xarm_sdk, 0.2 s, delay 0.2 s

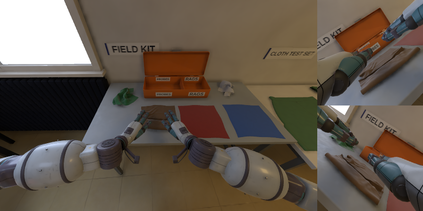R 553 -87 858, 37 11 -92, 88 26 39, 35, tips 72 128 91, 38 177 119, 6 189 126. L 548 109 861, 37 -11 -92, -89 25 -38, 36, tips 73 -128 92, 37 -178 119, 6 -190 125. Base. Head 0 45. Camera 196 0 1448, 71 0 -71, 0 -100 0
right.set_servo_cartesian([552.8, -86.9, 858.2, 157.0, 0.0, 106.5])
right.set_gripper_position(249)
right.move_thumb(72.2, 128.1, 91.5)
right.move_index(37.8, 177.2, 119.1)
right.move_middle(6.3, 189.4, 125.6)
left.set_servo_cartesian([548.2, 109.0, 860.9, -157.5, -0.1, -105.8])
left.set_gripper_position(256)
left.move_thumb(72.6, -127.6, 91.9)
left.move_index(37.5, -177.6, 119.5)
left.move_middle(6.2, -189.9, 125.5)
base.move(0.0, 0.0, 0.0)
head.move(0.1, 45.1)

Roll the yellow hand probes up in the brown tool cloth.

right.set_servo_cartesian([555.2, -83.6, 848.1, 157.0, -0.1, 106.5])
right.set_gripper_position(247)
right.move_thumb(71.6, 128.7, 91.8)
right.move_index(38.1, 177.5, 119.7)
right.move_middle(6.4, 189.1, 126.0)
left.set_servo_cartesian([551.2, 106.6, 850.6, -157.5, -0.1, -105.7])
left.move_thumb(72.4, -128.0, 92.2)
left.move_index(37.5, -177.2, 119.9)
left.move_middle(6.1, -189.9, 125.5)
base.move(-0.1, 0.0, 0.0)
